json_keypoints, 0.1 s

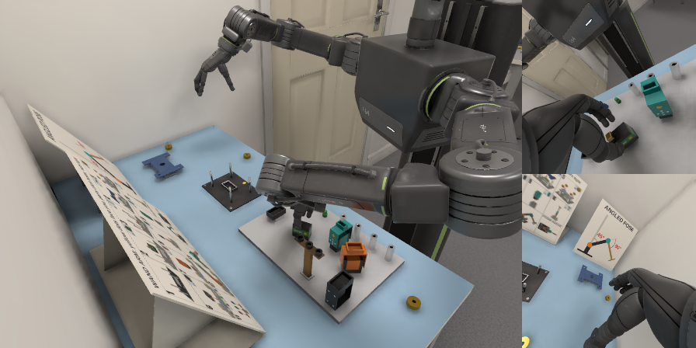R 508 -280 215, 0 0 -100, 100 0 0, 81, tips 13 -10 103, 18 89 104, 3 90 105, -11 90 102, -24 88 86. L 409 165 52, 0 0 -100, 69 72 0, 34, tips 13 -16 104, 20 -62 105, 5 -62 105, -8 -34 56, -18 -33 50. Base. Camera 634 656 557, -21 -79 -57, -96 29 -4
{"right": {"points": [508.4, -280.4, 334.8, 457.9, -280.4, 214.9, 558.5, -280.4, 214.7], "thumb": [12.5, -10.4, 103.3], "index": [17.7, 89.0, 104.3], "middle": [3.3, 89.6, 105.3], "ring": [-10.5, 89.9, 102.2], "little": [-23.7, 87.9, 85.8]}, "left": {"points": [409.8, 164.9, 172.5, 428.0, 184.5, 52.4, 390.7, 145.8, 52.5], "thumb": [12.8, -15.9, 104.3], "index": [20.1, -62.2, 105.4], "middle": [5.4, -62.2, 105.1], "ring": [-8.0, -33.6, 55.9], "little": [-18.0, -32.9, 50.2]}, "base": [0.0, 0.0, 0.000]}

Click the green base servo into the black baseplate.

{"right": {"points": [508.4, -280.3, 335.0, 457.9, -280.2, 215.1, 558.5, -280.1, 215.0]}, "left": {"points": [408.3, 165.4, 153.6, 427.7, 185.1, 33.8, 390.0, 146.0, 33.5], "thumb": [13.0, -15.6, 104.3], "index": [20.1, -62.1, 105.4], "middle": [5.4, -62.4, 105.1], "ring": [-8.0, -33.6, 56.0], "little": [-17.9, -32.5, 50.2]}, "base": [0.1, 0.0, 0.000]}
